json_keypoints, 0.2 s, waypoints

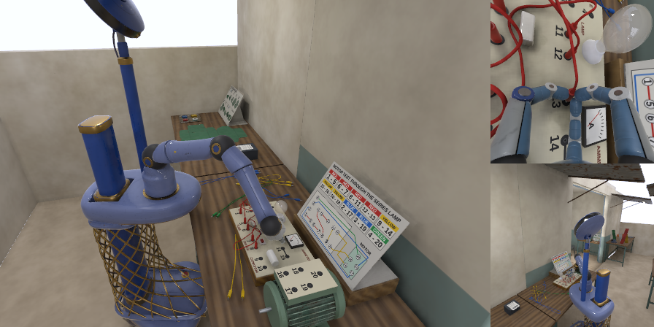R 579 -120 74, 16 67 -73, 99 -8 15, 8, tips 0 -14 134, 10 7 133, -4 9 130. Base. Camera 472 -1036 909, -3 88 -48, 100 3 1
{"arm": {"points": [559.8, -200.3, 161.1, 565.6, -119.2, 71.7, 593.0, -121.4, 75.8], "thumb": [0.0, -14.0, 133.7], "index": [10.2, 6.7, 132.8], "middle": [-3.9, 8.6, 130.1]}, "base": [0.0, 0.0, 0.000]}

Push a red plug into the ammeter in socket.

{"arm": {"points": [583.6, -169.5, 183.7, 571.5, -126.0, 72.1, 591.5, -126.5, 71.5], "thumb": [0.0, -7.9, 129.6], "index": [4.8, 3.2, 129.2], "middle": [-4.1, 3.1, 129.3]}, "base": [0.0, -0.1, 0.000]}
